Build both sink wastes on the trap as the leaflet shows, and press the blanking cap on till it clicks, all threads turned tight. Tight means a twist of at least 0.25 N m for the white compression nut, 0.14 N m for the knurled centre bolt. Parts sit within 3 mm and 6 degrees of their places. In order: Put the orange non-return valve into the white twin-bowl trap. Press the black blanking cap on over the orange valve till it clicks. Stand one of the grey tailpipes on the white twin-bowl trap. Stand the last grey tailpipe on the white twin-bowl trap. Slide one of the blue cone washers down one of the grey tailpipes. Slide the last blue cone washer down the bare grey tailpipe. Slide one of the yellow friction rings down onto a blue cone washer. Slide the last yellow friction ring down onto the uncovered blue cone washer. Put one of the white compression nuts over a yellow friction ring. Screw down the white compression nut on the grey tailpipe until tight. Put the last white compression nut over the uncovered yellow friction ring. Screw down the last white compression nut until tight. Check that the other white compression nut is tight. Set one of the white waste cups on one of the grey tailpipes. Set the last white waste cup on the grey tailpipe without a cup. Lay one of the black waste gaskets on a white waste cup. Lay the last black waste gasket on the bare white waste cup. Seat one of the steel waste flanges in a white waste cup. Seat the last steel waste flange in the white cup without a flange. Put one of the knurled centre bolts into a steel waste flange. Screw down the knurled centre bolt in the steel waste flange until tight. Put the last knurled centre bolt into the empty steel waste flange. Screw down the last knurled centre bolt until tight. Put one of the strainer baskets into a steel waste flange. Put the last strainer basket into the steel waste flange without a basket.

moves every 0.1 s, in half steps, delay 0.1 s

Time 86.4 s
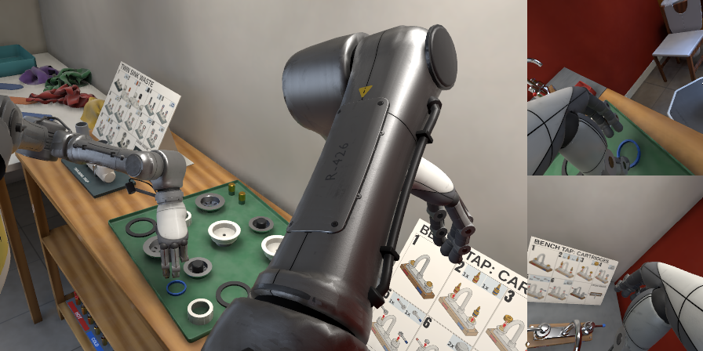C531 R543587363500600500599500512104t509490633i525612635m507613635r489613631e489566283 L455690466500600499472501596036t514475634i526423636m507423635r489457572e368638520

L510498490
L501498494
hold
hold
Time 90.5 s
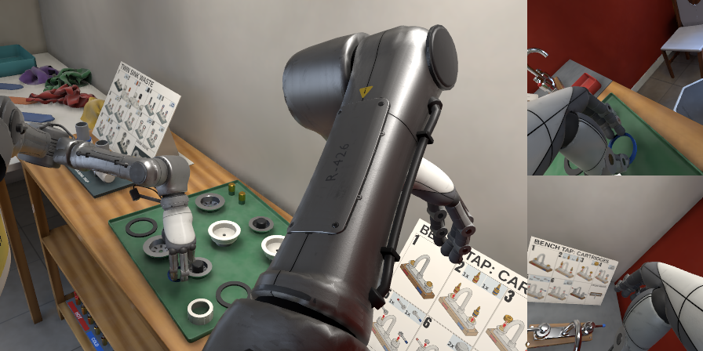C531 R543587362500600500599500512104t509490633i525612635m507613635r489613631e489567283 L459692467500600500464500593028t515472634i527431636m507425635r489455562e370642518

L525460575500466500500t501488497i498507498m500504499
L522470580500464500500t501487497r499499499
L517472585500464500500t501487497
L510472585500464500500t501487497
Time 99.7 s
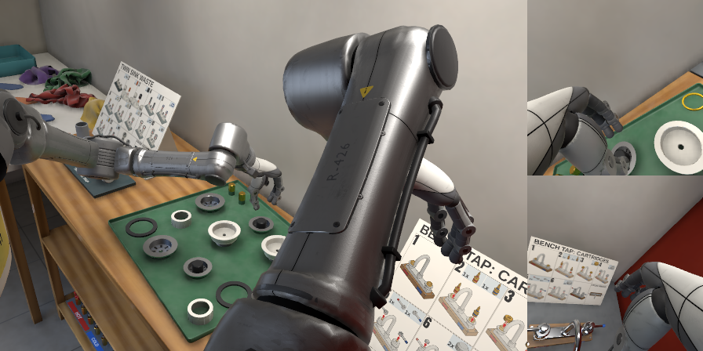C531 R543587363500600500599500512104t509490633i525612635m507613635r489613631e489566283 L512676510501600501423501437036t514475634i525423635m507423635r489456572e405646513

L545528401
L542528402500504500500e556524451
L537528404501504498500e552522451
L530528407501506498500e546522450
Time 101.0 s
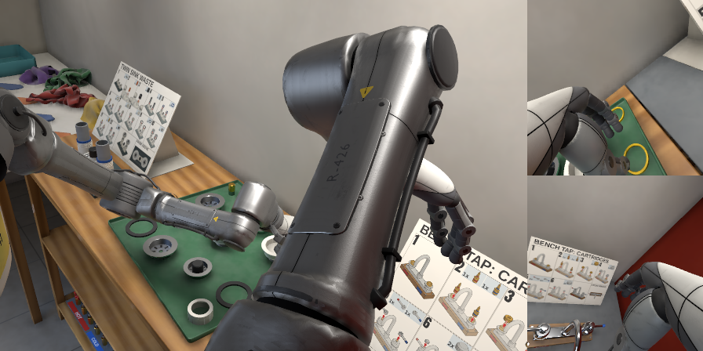C531 R543587362500600500599500512104t509490633i525612635m507613635r489613631e488566283 L527691473501600501419501442036t514475634i525423635m507423635r489456572e425659492

L497498501
L496498503
hold
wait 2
L498510499
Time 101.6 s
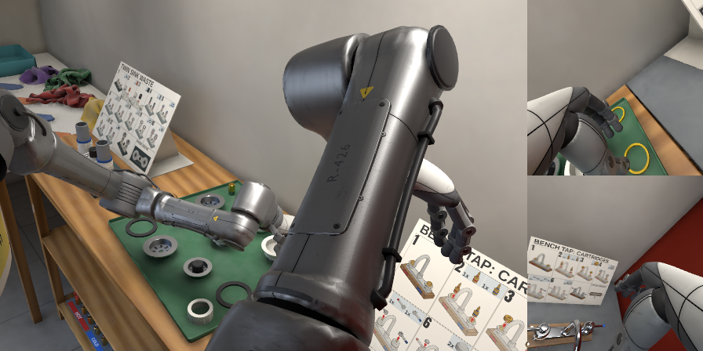C531 R543587362500600500599500512104t509490633i525612635m507613635r489613631e488566283 L527691473501600501419501442036t514475634i525423635m507423635r489456572e425659492

L499522497
L499534497
L499540497
L498540499
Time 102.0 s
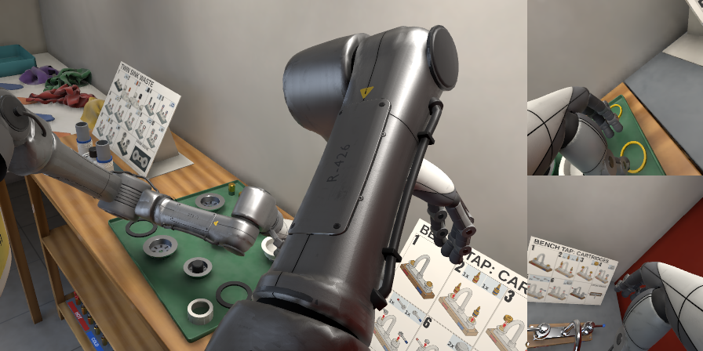C531 R543587362500600500599500512104t509490633i525612635m507613635r489613631e489566283 L527695473501600501419501442036t514475634i525423635m507423635r489456572e424660491

L498532499
L498524499
L498516499
L498508499
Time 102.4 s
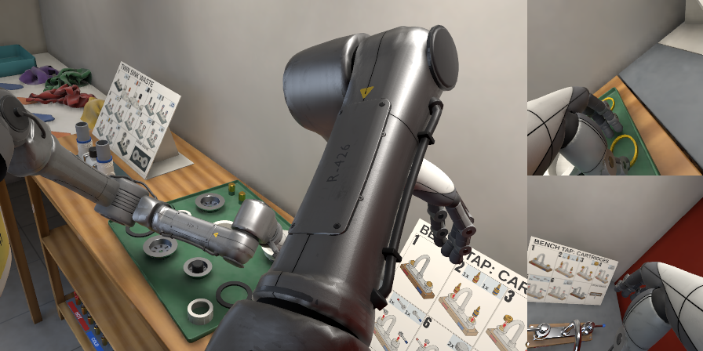C531 R543587362500600500599500512104t509490633i525612635m507613635r489613631e489566283 L527703473501600501419501442036t514475634i525423635m507423635r489456572e423662489

L498502499
hold
Lt500499500i500501500m500502500
Lt501496500i500505500m500505500
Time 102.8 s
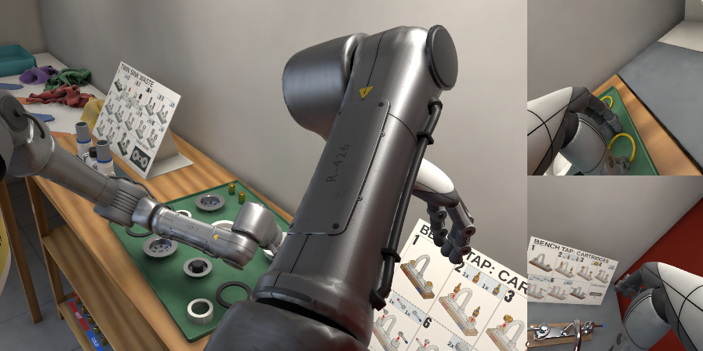C531 R543587362500600500599500512104t509490633i525612635m507613635r489613631e489566283 L527703473501600501419501442036t514475634i525424635m507423635r489456572e423662489

Lm500505500
Li500505500m500505500
Lt500501500i500505500m500501500
Li500505500
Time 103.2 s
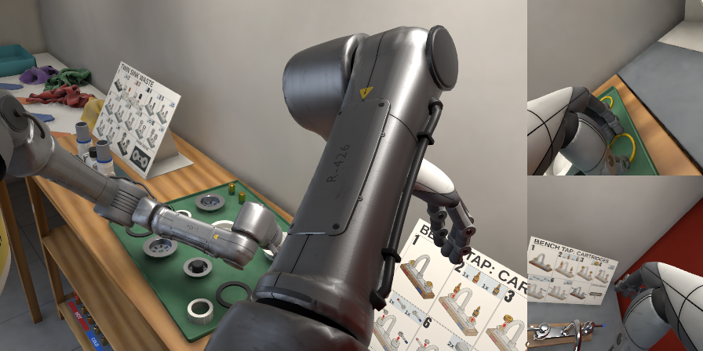C531 R543587362500600500599500512104t509490633i525612635m507613635r489613631e489566283 L527703473501600501419501442030t515474634i525429635m507426636r489456572e423662489

Li500505500
Li500505500
Li500501499m500501499
Lt500495499i500502499m500503499r500500499
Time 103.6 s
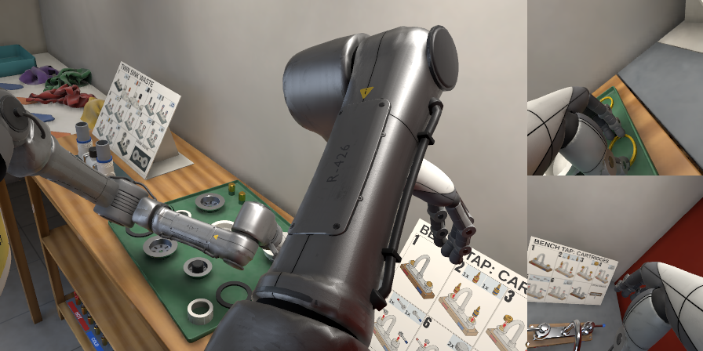C531 R543587362500600500599500512104t509490633i525612635m507613635r489613631e489566283 L528703473501600501419501442029t514475634i526434636m507427636r489456572e423662489

Lt501490498i499503498m500505498r500500497
Lt501489498i499505499m500505499
Lt501489498r500500497
Lt501489498r500500497
Lt501489498r500500497
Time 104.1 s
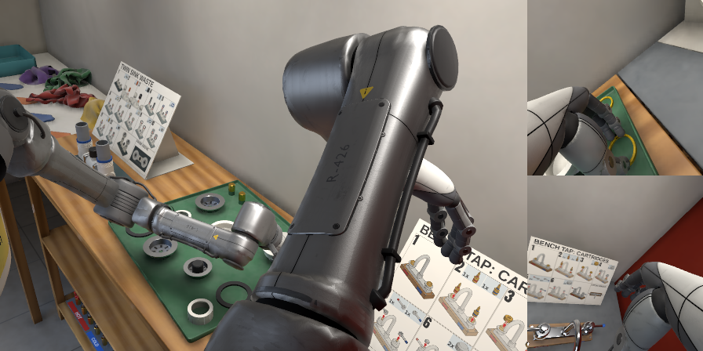C531 R543587362500600500599500512104t509490633i525612635m507613635r489613631e489566283 L527703473501600501419501442028t514475634i526433635m507428635r489456568e423662489

Lt501489498r500500497
hold
Lt501489498r500499497
L496490500e509492505
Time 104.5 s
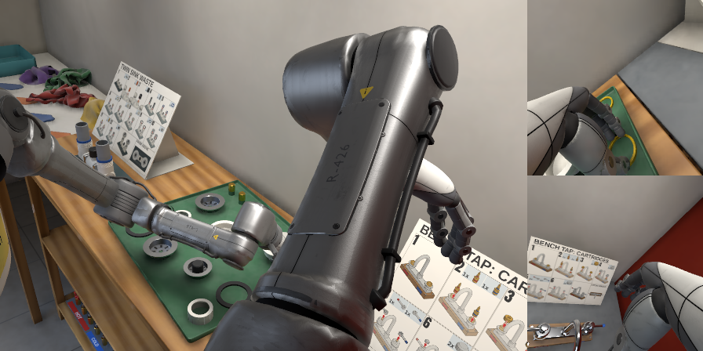C531 R543587362500600500599500512104t509490633i525612635m507613635r489613631e489566283 L527703473501600501419501442028t514475634i526433635m507428635r489456565e423662489

L497474501
L498452504t501489498r500499498
L495438509500498500500
L489424528500494500500
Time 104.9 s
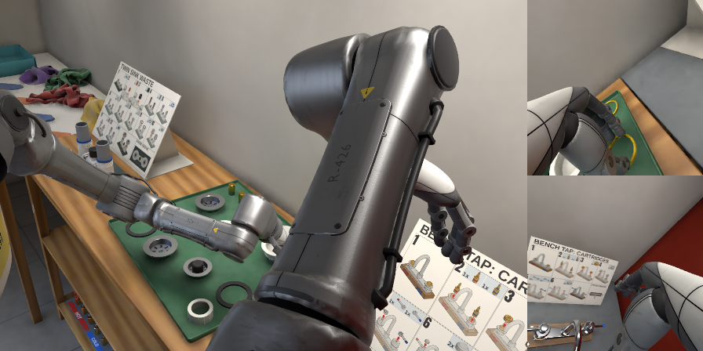C531 R543587362500600500599500512104t509490633i525612635m507613635r489613631e489566283 L527697473501600501419501442028t514475634i526433636m507428636r489455562e423660490

L481424551500490500500t501489498r500499499
L472434576500486500500e489472542
L464448590499482502500e480472544
L458456598501480503500e474474543
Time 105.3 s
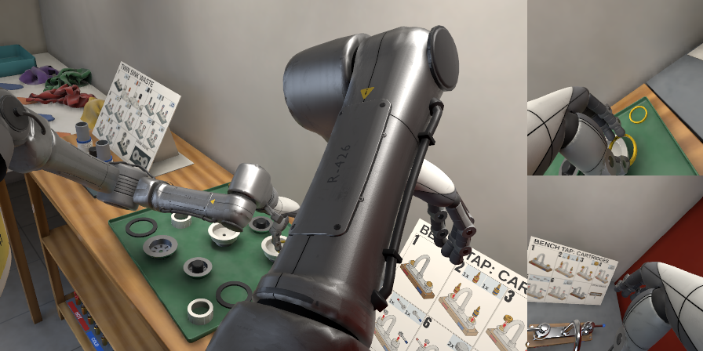C531 R543587362500600500599500512104t509490633i525612635m507613635r489613631e489566283 L523683485501600501424501435028t514475634i526433636m507428636r489454561e422656497

L454460596502480501500e469478540
L454460593500480500500e466478536
L449458593500480500500e466476536
L447458589502480501500
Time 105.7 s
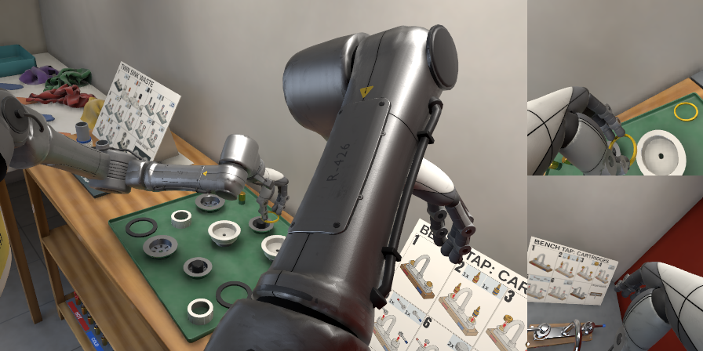C531 R543587362500600500599500512104t509490633i525612635m507613635r489613631e488566283 L514675506501600500434501425028t514474634i526433636m507428636r489454561e414651506

L445460588502480501500
L443460587502480501500
L440460585502480501500
L436460584502480501500e459472530
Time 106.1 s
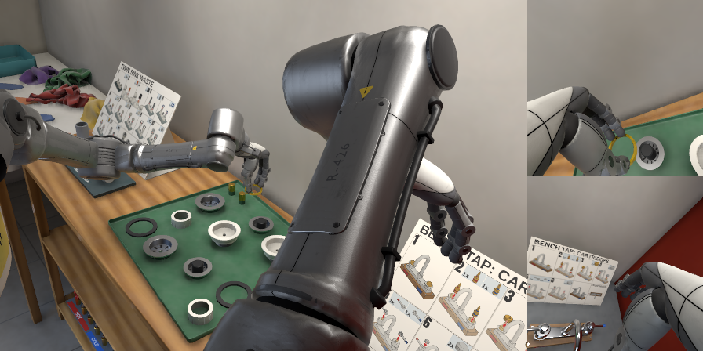C531 R543587363500600500599500512104t509490633i525612635m507613635r489613631e489566283 L502667525501600501446501416028t514474634i526433636m507428636r489454561e405647513

L433458582500480500500e459470530
L432458579499482502500e459472525
L431460576501482503500e461474522
L429460575502480501500e460474519
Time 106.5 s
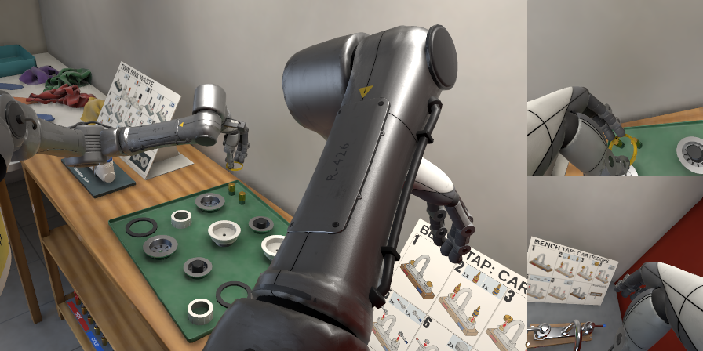C531 R543587363500600500599500512104t509490633i525612635m507613635r489613631e489566283 L488658542501600500458500409028t514474634i526433636m507428636r489454561e395641519

L426460576502480501500
L424460572502480501500
L422460571502480501500
L420460568502480501500
